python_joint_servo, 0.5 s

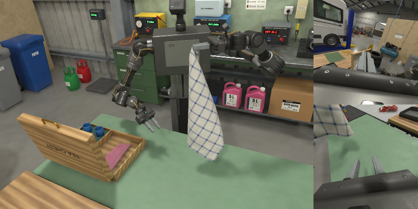R joints 4 30 -5 124 -58 -31 53, 487 -182 204, 63 60 -49, 69 -73 0, 36. L joints 77 35 -34 112 -47 8 97, 528 53 689, 23 -97 2, -97 -23 0, 2. Torso joints 884. Base. Camera 1680 -39 1102, -85 -8 -52, -4 99 -9
right.servo_j([0.072, 0.521, -0.089, 2.168, -1.014, -0.538, 0.930])
right.gripper.move(0.036)
left.servo_j([1.346, 0.611, -0.587, 1.961, -0.824, 0.133, 1.690])
left.gripper.move(0.002)
torso.move(0.884)
base.move(0.000, 0.000, 0.000)

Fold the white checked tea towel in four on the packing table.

right.servo_j([0.070, 0.524, -0.087, 2.170, -1.014, -0.536, 0.932])
left.servo_j([1.345, 0.609, -0.588, 1.961, -0.822, 0.130, 1.688])
left.gripper.move(0.000)
base.move(0.000, 0.000, 0.019)
